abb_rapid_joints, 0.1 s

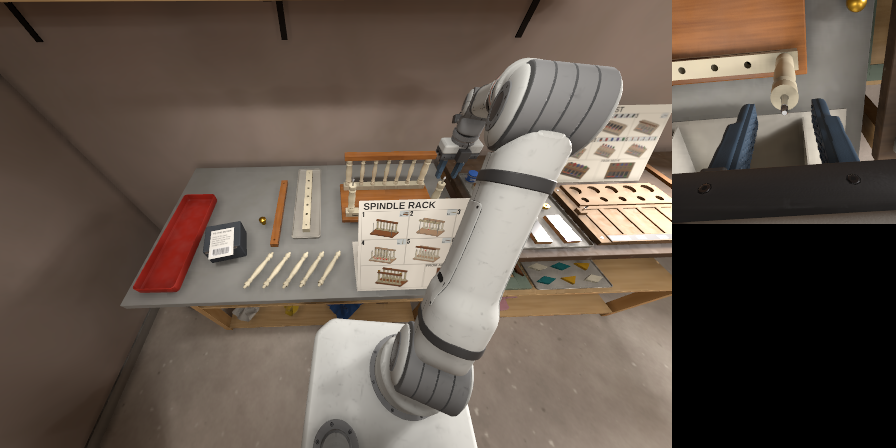R joints 17 30 86 0 63 -23, 618 -165 223, 0 0 -100, 11 -99 0, 42. Torso joints 482. Base. Camera -1 156 706, 62 5 -79, 8 -100 0
MoveAbsJ [16.5,30.3,86.4,0.2,63.3,-22.9], vmax, fine, tool0;
g_MoveTo 42.2;
Set_torso [481.9];
Set_base [0.0,0.0,0.0];

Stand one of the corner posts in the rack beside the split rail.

MoveAbsJ [16.4,31.2,87.5,0.1,61.2,-22.9], vmax, fine, tool0;
